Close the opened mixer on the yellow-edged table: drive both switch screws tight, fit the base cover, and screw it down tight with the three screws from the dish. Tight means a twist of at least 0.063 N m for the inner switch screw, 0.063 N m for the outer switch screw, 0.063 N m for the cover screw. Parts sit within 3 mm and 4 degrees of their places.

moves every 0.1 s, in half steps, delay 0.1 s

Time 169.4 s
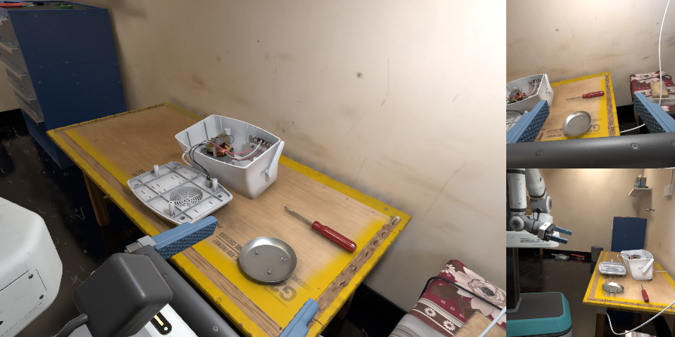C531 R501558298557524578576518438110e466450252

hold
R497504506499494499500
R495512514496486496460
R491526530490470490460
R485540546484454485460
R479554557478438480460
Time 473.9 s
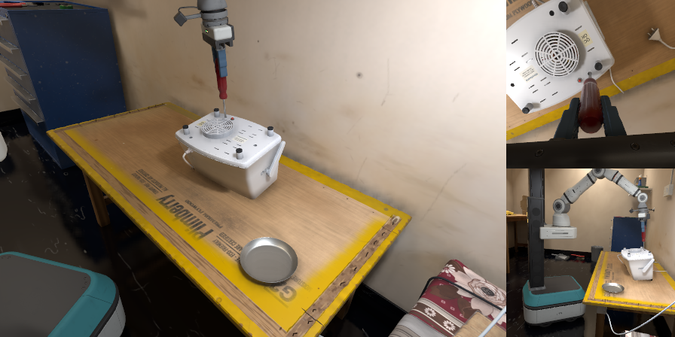C531 R477558466510599510466494594025e405453412

R497512503516622515500
R497512503515616514500
R499512504513588512500
R499512504512560508500
R499512504509546505500
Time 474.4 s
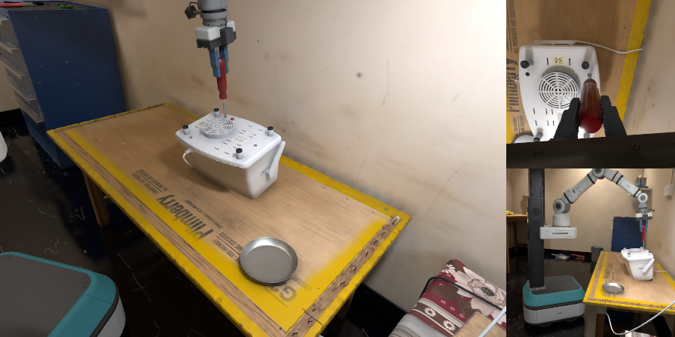C531 R477558466509599509556487582026e405454412

R499512504507542504500
R502512504507540504500
R500512503509546505500
R500512503512574508500
R500512503513604509500
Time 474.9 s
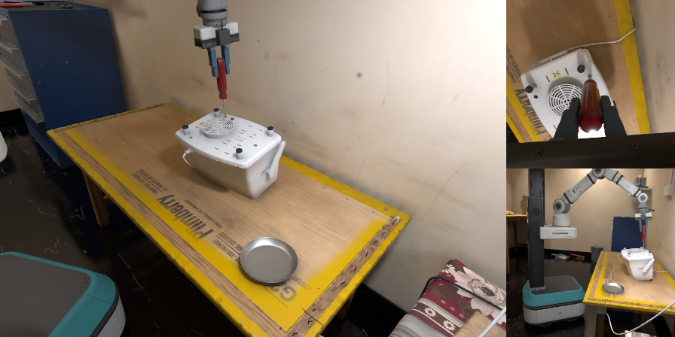C531 R476558466509599510584488552026e405454412

R500512503513618512500
R500512503513622512500
R499512501513622512500
R499512501512614511500
R499510501509574508500
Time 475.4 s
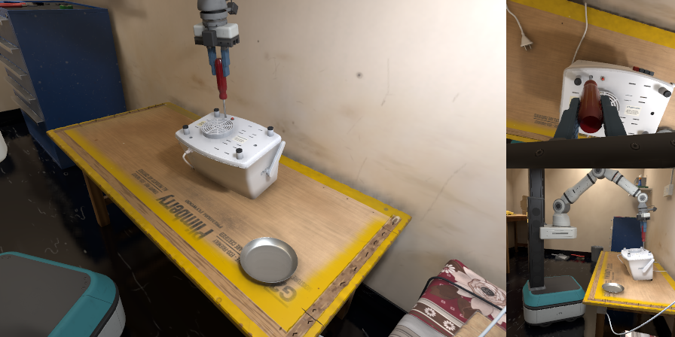C531 R476558466509599510587497451025e405454412

R499508501504530504500
R499506501
R499504501
R499502501
R497500500501494501500
R500500500497454497500
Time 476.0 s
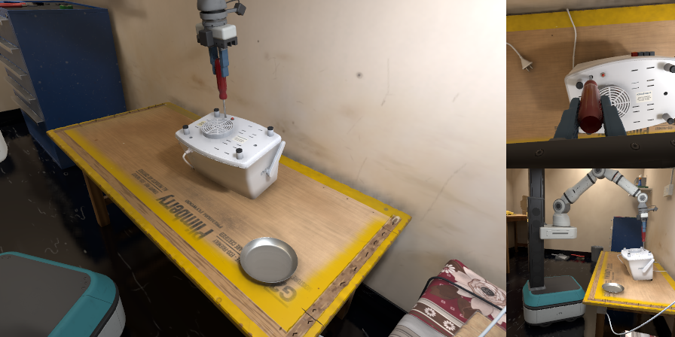C531 R476559466509599510575500433025e405453412

R500500500494410492500
R500500500491390489500
R500500500490386488500
R501500501490384488500
R501500501491384486500
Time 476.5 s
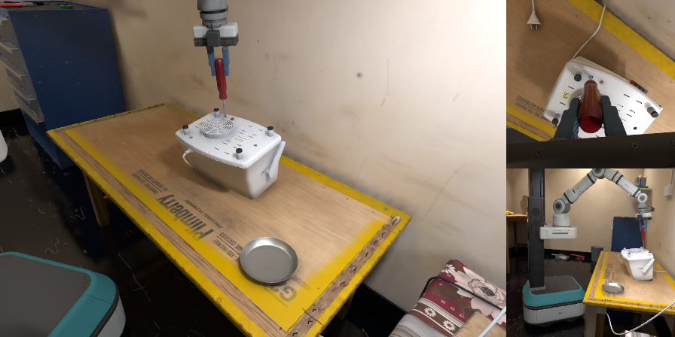C531 R476559466509599510600491502025e405453412

R501500501491384486500
R501500501491384486500
R503500503491384486500
R503500503492384485500
R503500503492384485500
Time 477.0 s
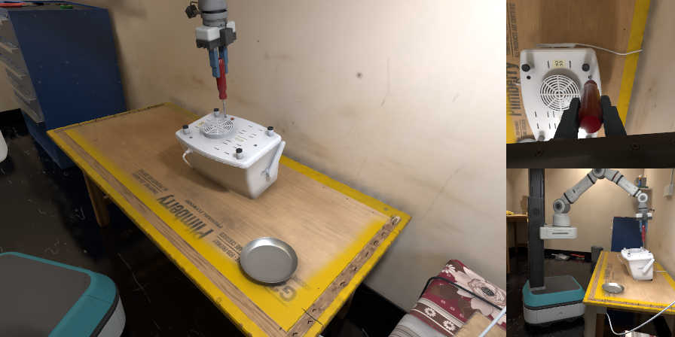C531 R476558466507599510545488589025e405454412

R502500504492382485500
R502500504494382486500
R502500504494384486500
R502500504494384486500
R499500504494384486500
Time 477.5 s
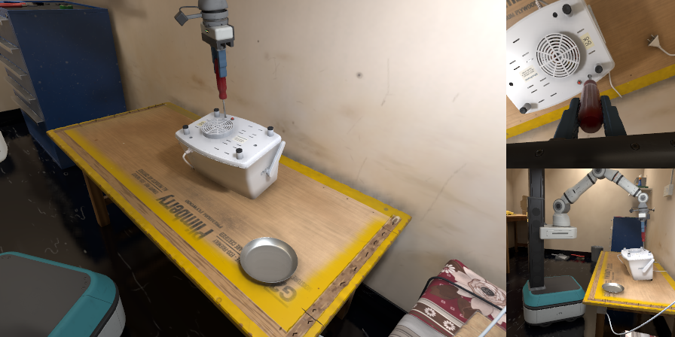C531 R476558466508599510442497582026e405454412

R499500504494384489500
R499502501494384489500
R499502501492384488500
R499502501492384488500
R500500503492382488500
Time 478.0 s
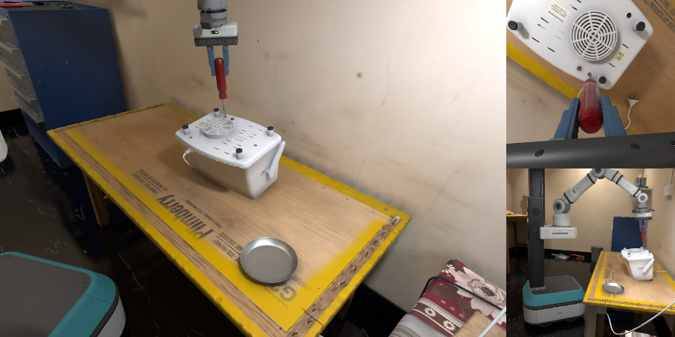C531 R476558466508599510401509489025e405453412

R500502500492382488500
R500502500491384486500
R501502501491384486500
R503502500491384486500
R503502500492388488500
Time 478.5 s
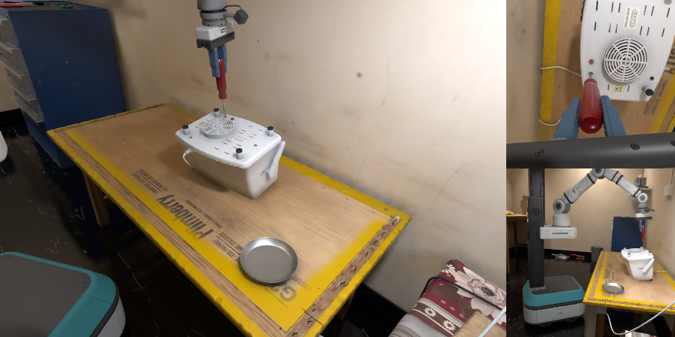C531 R476558466507599510464512408025e405454412

R503502500495414487500
R503502503498444490500
R503506503500472494500
R503510503
R503512503
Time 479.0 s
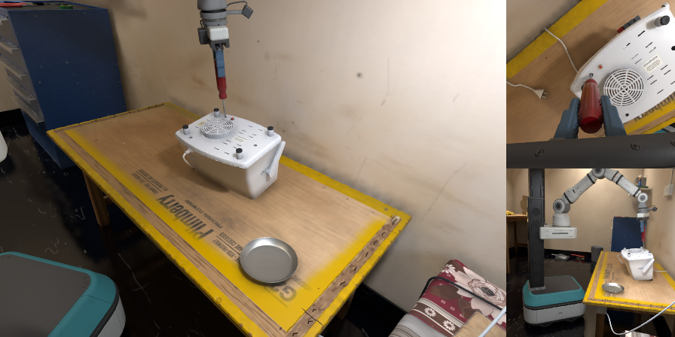C531 R476558466508599509530507405026e405454412

hold
hold
R500512503507548504500
R499512504510598510500
R499512504513618512500
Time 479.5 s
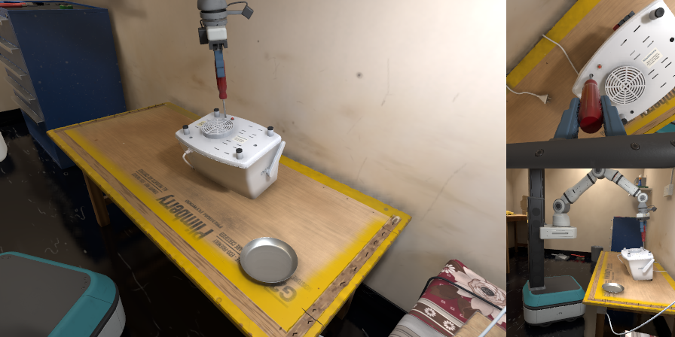C531 R476558466509599510508509401025e405454412

R499512504513620512500
R500512503515622514500
R502512504515622514500
R502512504515622514500
R500512506515622514500
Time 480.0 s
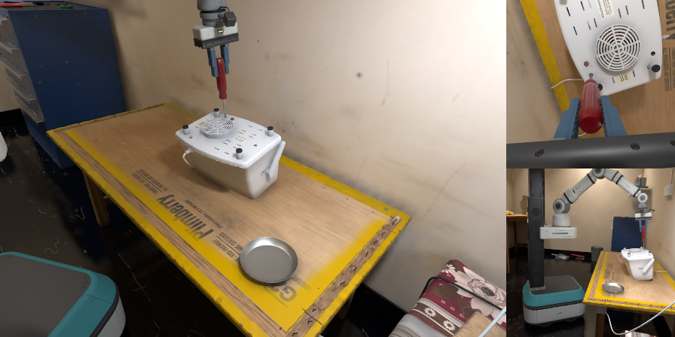C531 R476558466509599510415513448025e405453412

R500512503515622514500
R500512503515622514500
R500512503513622515500
R500512503513622515500
R499512501513622515500
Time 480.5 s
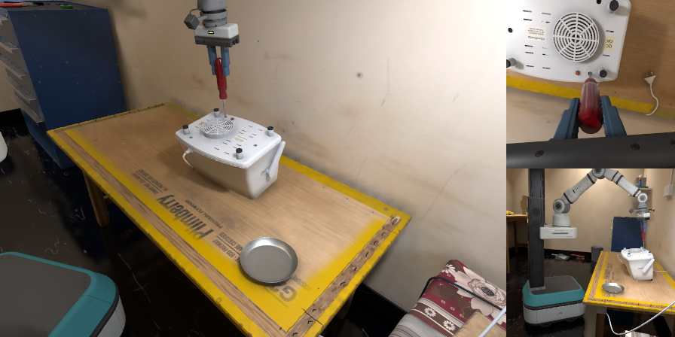C531 R476558466509599511415502553025e405453412

R499512501513622515500
R497512503515620516500
R497512503513616515500
R497512503513590512500
R497512503510560510500
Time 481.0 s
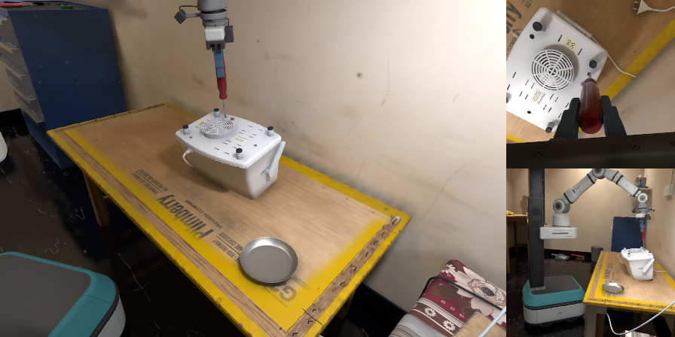C531 R477559466510599509505490599026e405453412

R499512504509544508500
R499512504507540507500
R499512504509540505500
R500512503509542505500
R500512503509542505500
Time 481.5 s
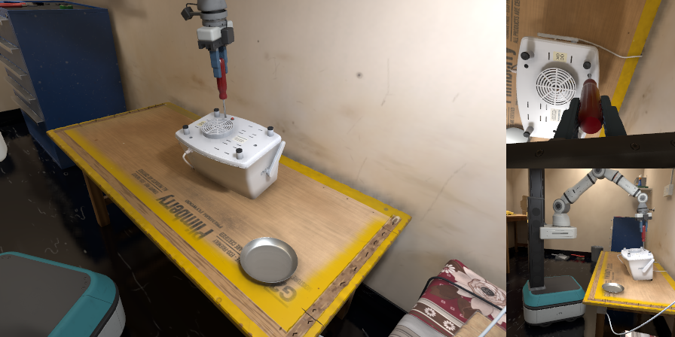C531 R476559466510599509543487589026e405454412

R500512503509542505500
R499512504509542505500
R500512506509542505500
R502512504507540504500
R502512504507546504500
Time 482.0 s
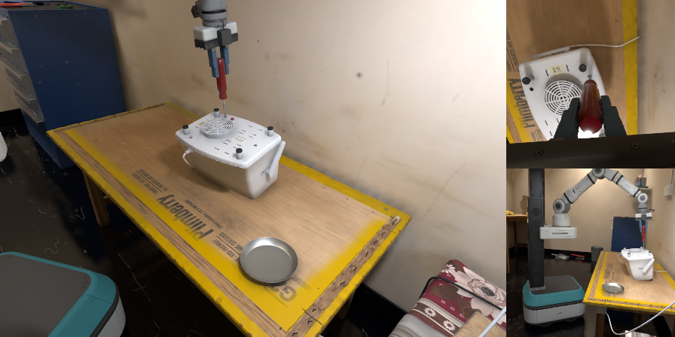C531 R476559466509599510573487567026e405454412

R500512503510574507500
R500512503513604509500
R500512503513618512500
R501512501513622512500
R501512501513622512500
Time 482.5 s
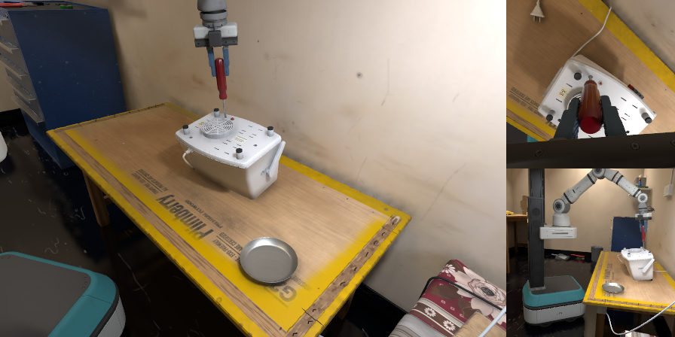C531 R476559466509599510599492492025e405454412

R499512501513614512500
R499510501509574508500
R499508501
R499506501
R499504501
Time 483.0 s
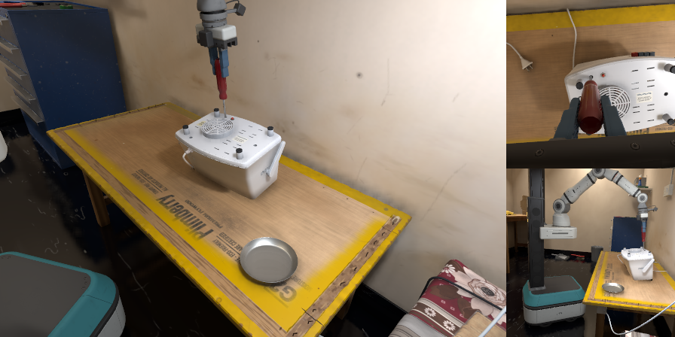C531 R476559466509599510575500434025e405453412

R499502501
R499500501501494501500
R499500501497454497500
R500500500494412492500
R500500500491390489500
R500500500490386488500
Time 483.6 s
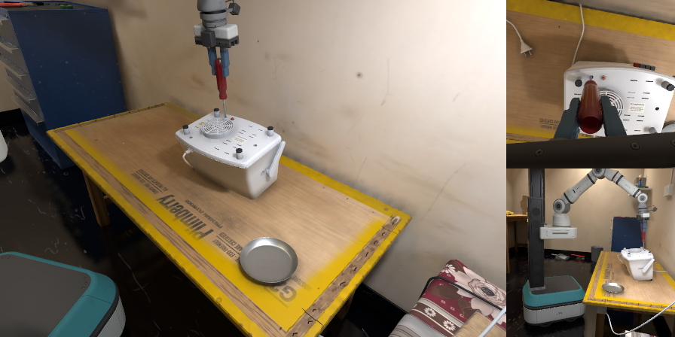C531 R476559466509599510592496461025e405453412

R501500501490384488500
R501500501491384486500
R501500501491384486500
R501500501491384486500
R503500503491384486500
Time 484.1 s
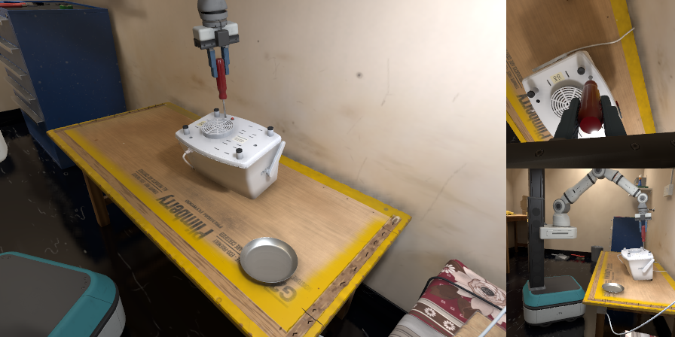C531 R476559466508599510578487562025e405453412

R503500503492384485500
R503500503492382485500
R502500504492382485500
R502500504494384486500
R502500504494384486500
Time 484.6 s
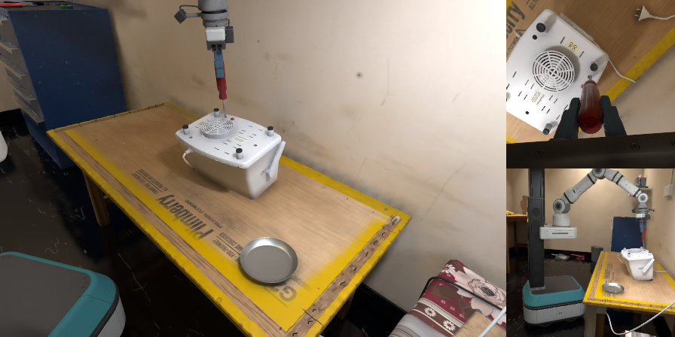C531 R476559466508599509481492598025e405454412

R502500504494384486500
R499500504495384487500
R499500504494384489500
R500500503494382489500
R499500501492382488500
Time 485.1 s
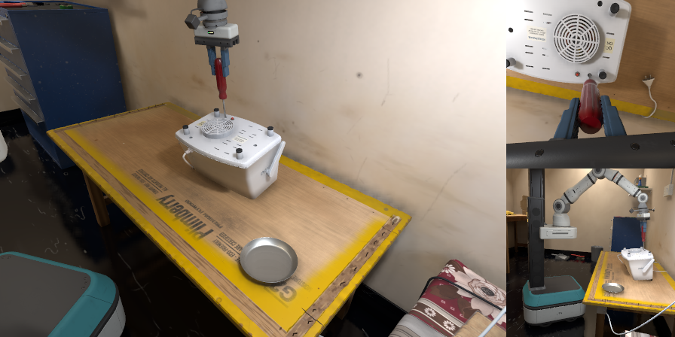C531 R476559466508599510405505531026e405454412

R499500501492384488500
R499500501492384488500
R500500500492384488500
R500500500492384488500
R501500501491384486500
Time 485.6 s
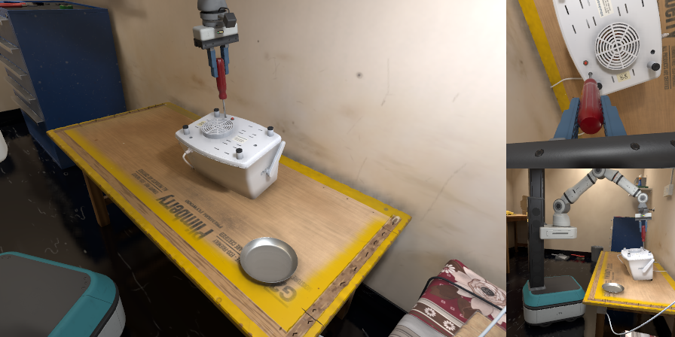C531 R476559466508599510428513431025e405453412

R501500501491384486500
R501500501492388488500
R503500500497412489500
R501502501498444490500
R503506503500472494500
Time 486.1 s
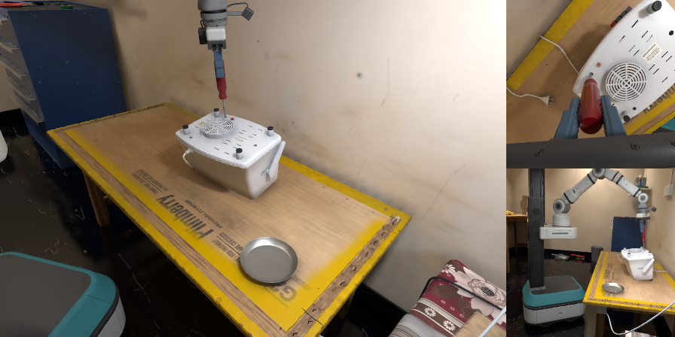C531 R476559466507599509519508402025e405454412

R503510503
R503510503
hold
hold
R500512503507550504500
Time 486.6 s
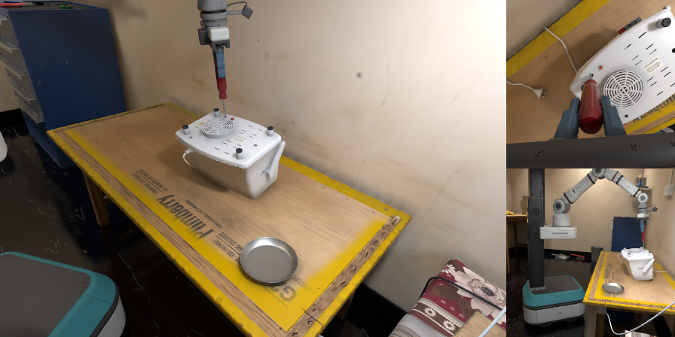C531 R476559466508599509531506405025e405454412

R500512503512598508500
R502514504513618512500
R502514504513620512500
R500514503515622514500
R500514503515622514500
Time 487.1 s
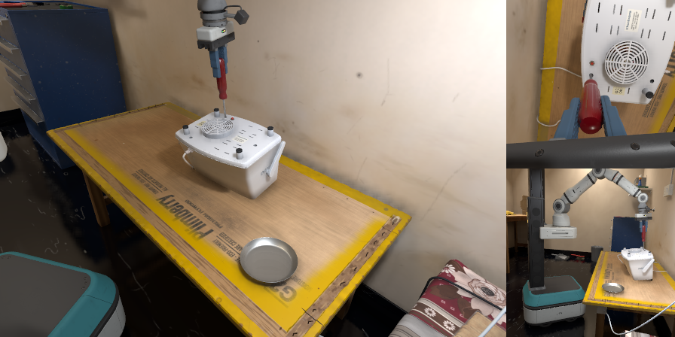C531 R476559466509599510446513417025e405454412

R502514504515622514500
R500514506513622512500
R500514503513622512500
R500514503515622514500
R501514501513622515500
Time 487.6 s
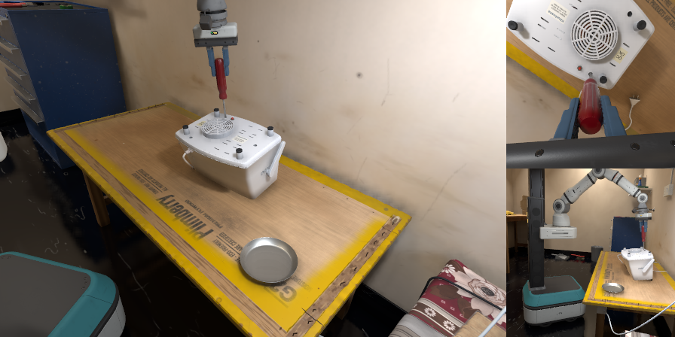C531 R476559466509599511401508512026e405454412

R500514503513622515500
R499514501513622515500
R499514501513622515500
R499514501515622516500
R497514503515616516500
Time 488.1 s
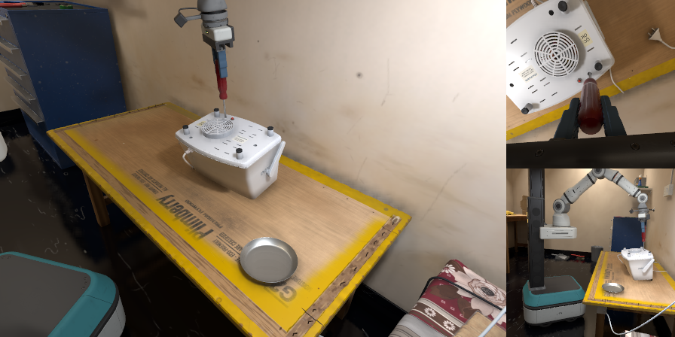C531 R477559466510599510466494594025e405454412

R497514503513590512500
R496512504510560510500
R499512504509544508500
R499512504507542507500
R499512504509542505500
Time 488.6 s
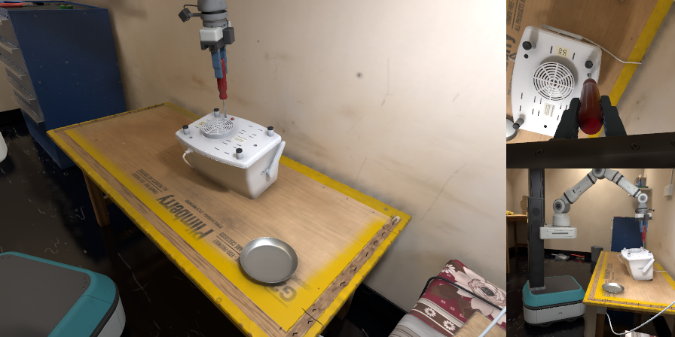C531 R477559466510599509530488595026e405454412

R499512504509542505500
R499512504509542505500
R499512504509542505500
R499512504509542505500
R500512503509542505500
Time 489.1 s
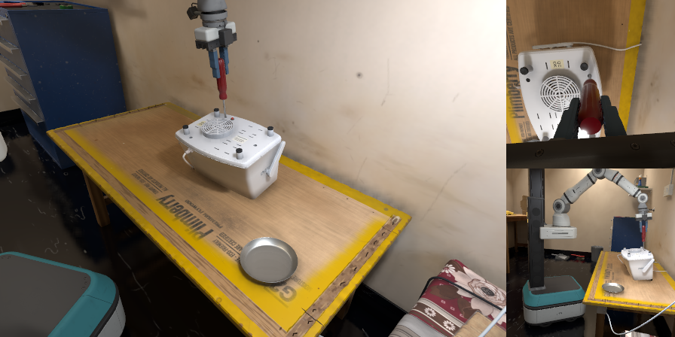C531 R476559466509599509562487577026e405454412

R500512503509542505500
R502512504509542505500
R502512504507542504500
R500512503507542504500
R501512501507542504500
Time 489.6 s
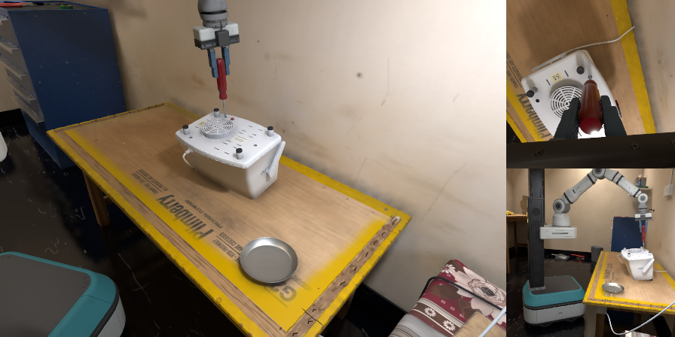C531 R476559466509599510586488550025e406454412

R501512501507542504500
R500512503506542503500
R500512503506542503500
R501512501507542504500
R501512501506544505500
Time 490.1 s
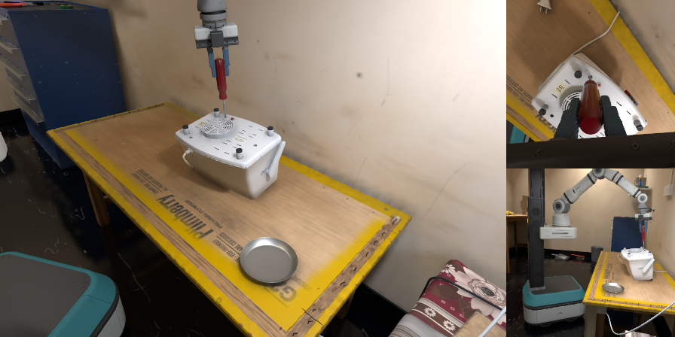C531 R476559466509599510598490515025e405454412

R501512501504544504500
R500512503504542504500
R500512500504542504500
R500512500506542505500
R499512501506542505500
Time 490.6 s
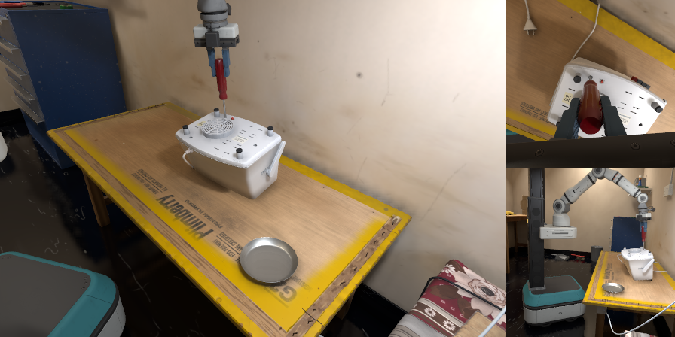C531 R476559466509599510597493479025e406454412

R499512501504542504500
R499512501504544504500
R500512500506544505500
R500512500506542505500
R501500501500494500500
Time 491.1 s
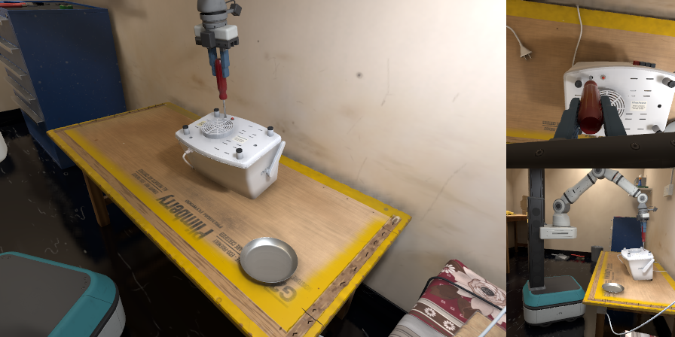C531 R476559466509599511583498445025e405454412

hold
hold
hold
hold
R500504500
R500506500
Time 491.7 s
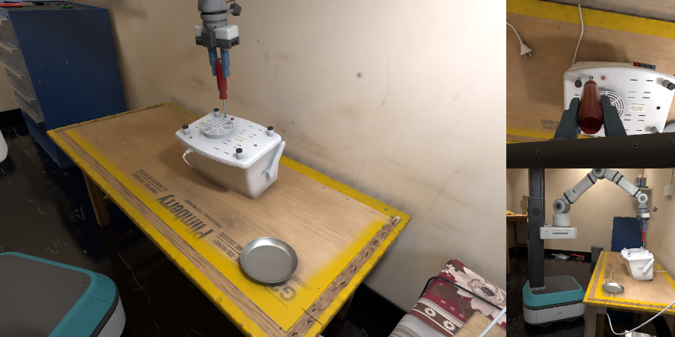C531 R476559466509599510587497450025e405454412

R500508500
R501510501
R501510501500504500500
R501510501500506500500
R500510500500508500500
R500510500501512501500
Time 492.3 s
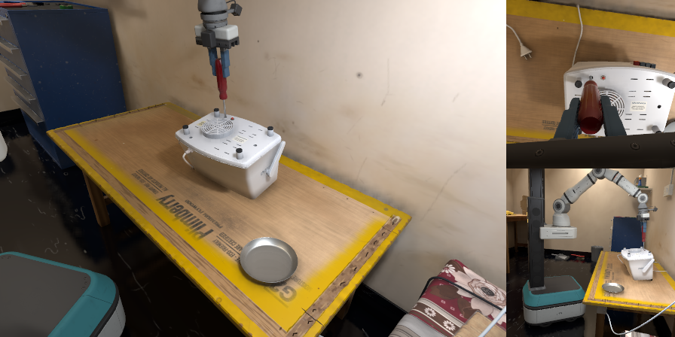C531 R476559466509599510585498448025e406454412

R500510500501512501500
R501510501501512501500
R501510501501510501500
R500510500501510501500
R499510501500510500500
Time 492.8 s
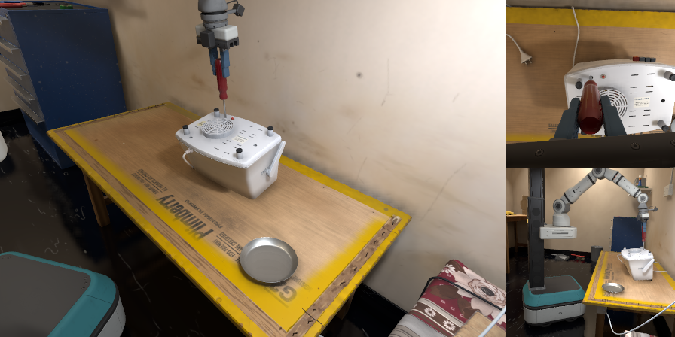C531 R477559466509599510580499440025e406454412

R499510501500508500500
hold
hold
hold
R500504500
R500498500500498500500
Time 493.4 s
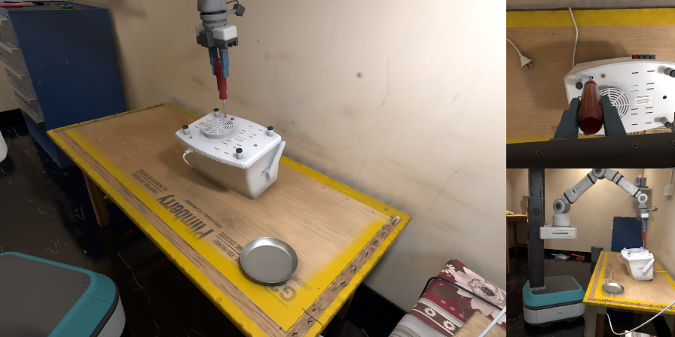C531 R476559466509599510578499437025e405454412

R500498500499490499500
R500498500497474497500
R497498500494438495500
R497498500491406489500
R497498500490392488500
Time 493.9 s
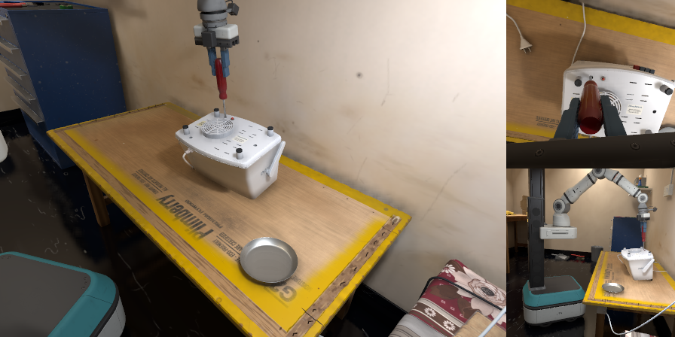C531 R476559466509599510594494466025e405454412

R497500500488388489500
R499500499488388489500
R499500499488388489500
R499498499490396490500
R500498500491408492500
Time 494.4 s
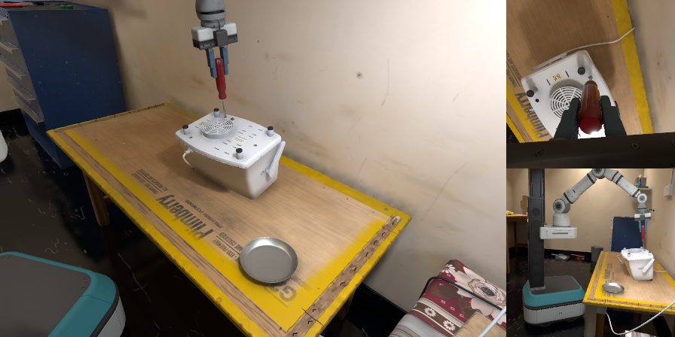C531 R475559466510599510577486562025e405453412

R500500500494428492500
R500500500497450494500
R500504500498474496500
R501508501
R501508501
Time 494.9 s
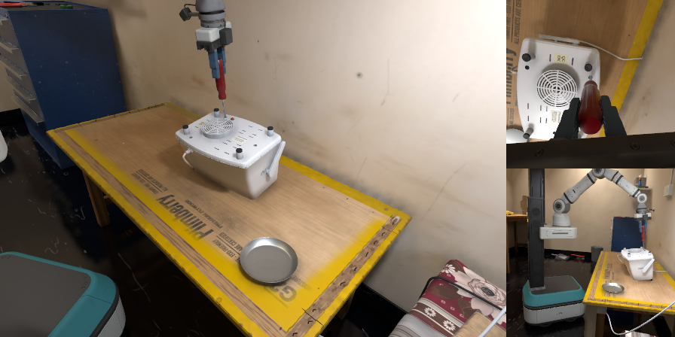C531 R475559466509599510538487592025e405453412

hold
hold
R503508503504524501500
R503508503506546503500
R503508503507556504500
R501508501507556504500
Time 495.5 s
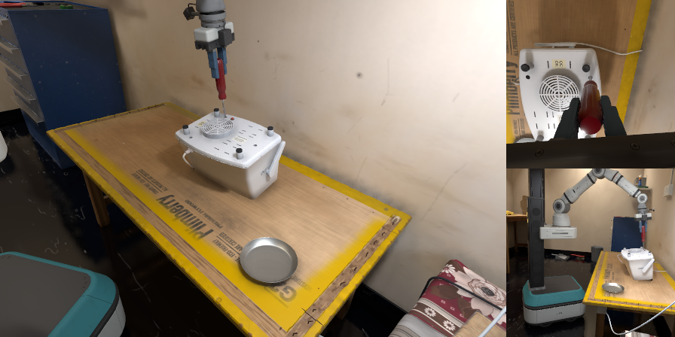C531 R475559466509599510556487581025e405453412

R501508501507556504500
R501508501507556504500
R503508503504544504500
R503508503503528503500
R501508501503522500500
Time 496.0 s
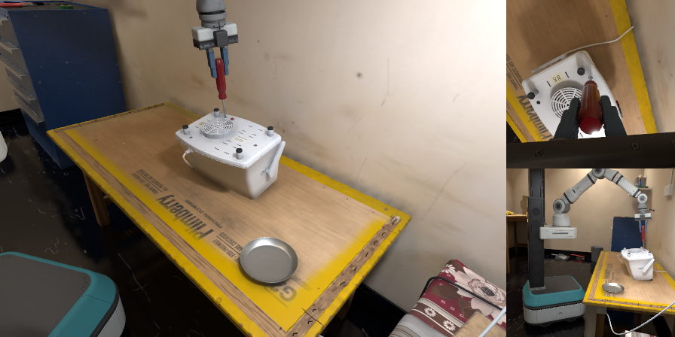C531 R476559466509599510586487550025e405453412

R500500500500494500500
hold
hold
hold
hold
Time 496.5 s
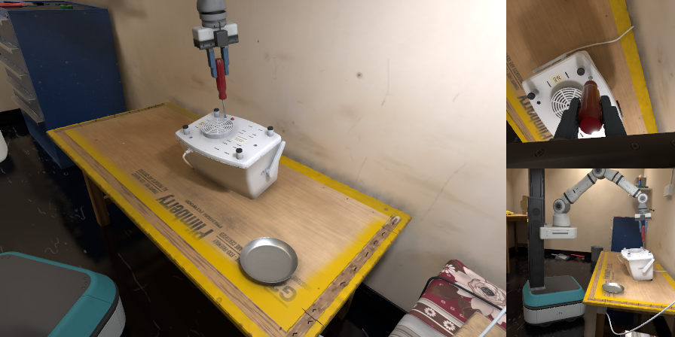C531 R476559466509599510585487551025e405454412

R499496499
R499490499499492499500
R497478497497452494500
R497470497493408490500
R497464497488388489500
R497466497488384489500
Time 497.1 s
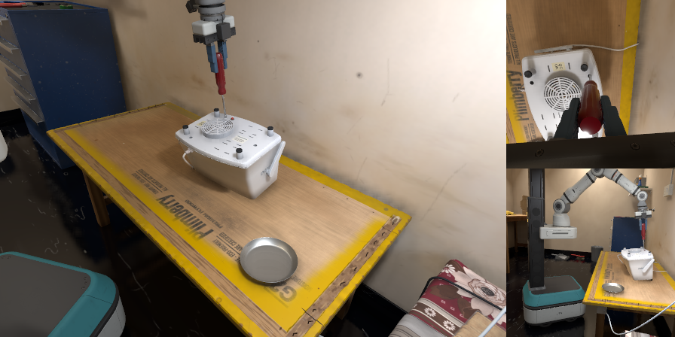C531 R475554466509599510554486583025e403451411

R497466497488384489500
R496466496488384489500
R496466496488384489500
R494468495488384489500
R490472488490384490500
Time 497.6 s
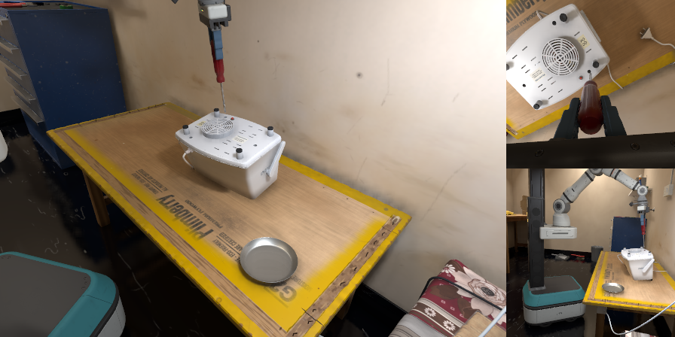C531 R474546465509599509452496588025e401448409

R482480478488382489500
R473492464490382488500
R464500453488384489500
R460506446488384489500
R460508443488384489500
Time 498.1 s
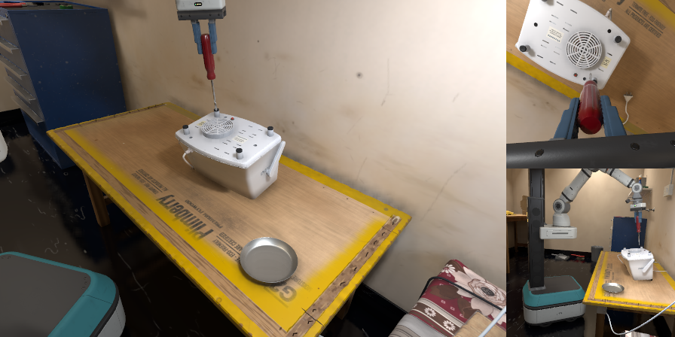C531 R468543456509599510400509499025e395441404

R458508442488384489500
R460508443488382489500
R460510443488382489500
R461510445490384490500
R467512453490384490500
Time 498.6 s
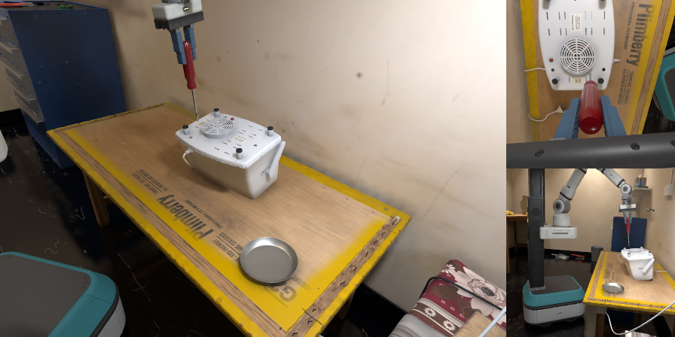C531 R457545441509599510455513411025e387433395

R476514467490390490500
R488510481493430493500
R495502493497474497500
hold
hold
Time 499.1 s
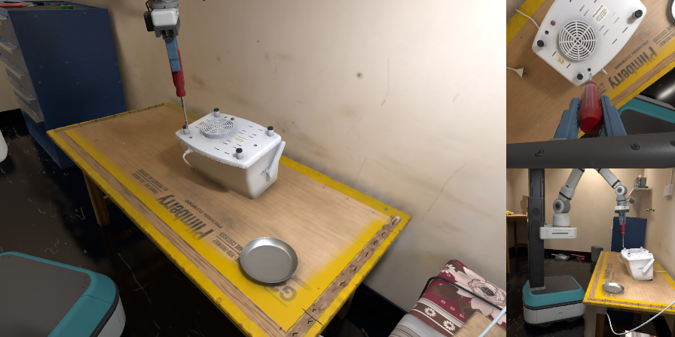C531 R453547435509599510517508402025e385431392

hold
R500504503501500499500
R500508503501500496500
R500510503
R501510501
R501512501
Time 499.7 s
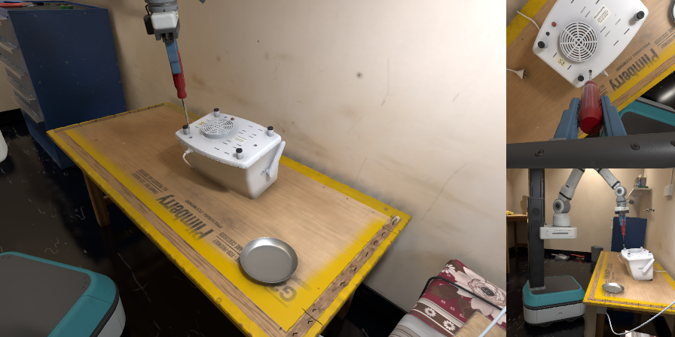C531 R453549435510599511517509402025e385431392

R501510501
R500510500
R500510500
R501512501
R501510501
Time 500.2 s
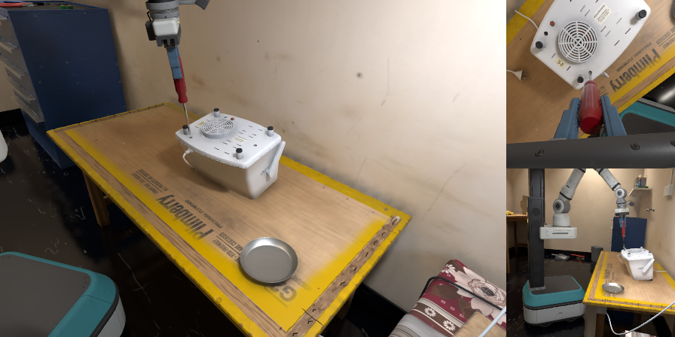C531 R453552435510599511517509402025e387432393

R501510501
R501510501
R501510501
R501510501
R500510500
